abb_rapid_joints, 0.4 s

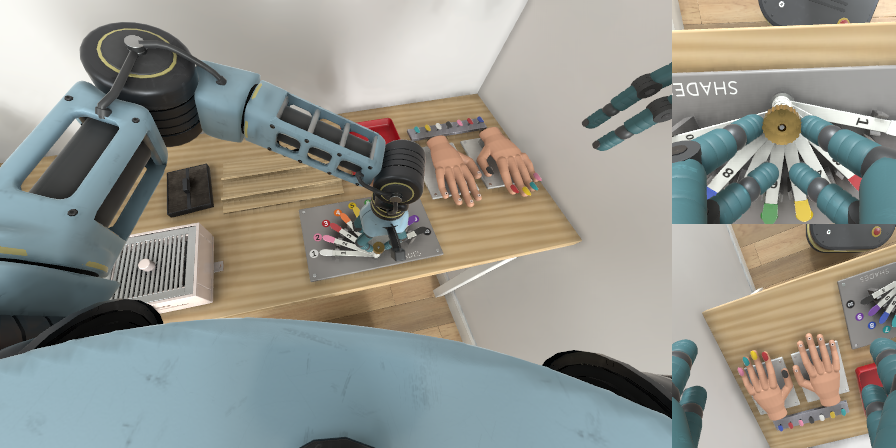R joints 3 132 11 108 -46 88 110, 385 -352 1163, 0 0 -100, 0 100 0, 112, tips 19 -66 131, 19 66 131, -19 66 131, -19 -66 131. L joints 95 5 -109 103 -89 71 -158, 341 -58 882, -1 0 -100, -27 96 0, 22, tips 18 18 131, 19 -20 132, -19 -11 129, -19 12 129. Torso joints 697. Base. Head 6 63. Camera 116 5 1377, 45 5 -89, 11 -99 0
T_ROB_R: MoveAbsJ [2.7,131.9,10.7,107.7,-46.2,88.4,110.2], vmax, fine, tool0;
T_ROB_R: g_MoveTo 111.7;
T_ROB_R: Set_thumb [18.6,-65.8,131.2];
T_ROB_R: Set_index [18.6,65.7,131.2];
T_ROB_R: Set_middle [-18.6,65.7,131.2];
T_ROB_R: Set_ring [-18.6,-65.7,131.2];
T_ROB_L: MoveAbsJ [95.2,4.7,-108.7,102.5,-88.6,71.1,-157.9], vmax, fine, tool0;
T_ROB_L: g_MoveTo 21.8;
T_ROB_L: Set_thumb [18.4,17.5,131.2];
T_ROB_L: Set_index [18.6,-20.5,131.6];
T_ROB_L: Set_middle [-18.6,-11.3,129.0];
T_ROB_L: Set_ring [-18.6,11.7,129.0];
Set_torso [697.5];
Set_base [0.0,0.0,0.0];
Set_head [6.1,62.9];

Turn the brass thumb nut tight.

T_ROB_R: MoveAbsJ [2.6,132.0,10.7,107.7,-46.2,88.4,110.1], vmax, fine, tool0;
T_ROB_L: MoveAbsJ [95.3,5.3,-108.9,103.2,-88.6,71.0,-147.3], vmax, fine, tool0;
T_ROB_L: g_MoveTo 30.2;
T_ROB_L: Set_thumb [18.4,22.1,131.2];
T_ROB_L: Set_index [18.6,-23.3,131.6];
T_ROB_L: Set_middle [-18.6,-20.4,130.6];
T_ROB_L: Set_ring [-18.6,20.5,130.5];
